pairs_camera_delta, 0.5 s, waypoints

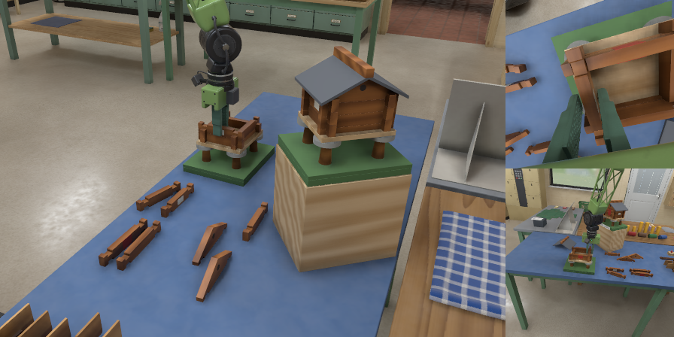R -83 -91 1312, -3 87 49, 42 -44 80, 23. Base. Camera 676, 2 -87 -49

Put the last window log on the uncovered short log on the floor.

position x=-18 y=-15 z=-46 rotation rx=-0.3 ry=+14.5 rz=+8.0
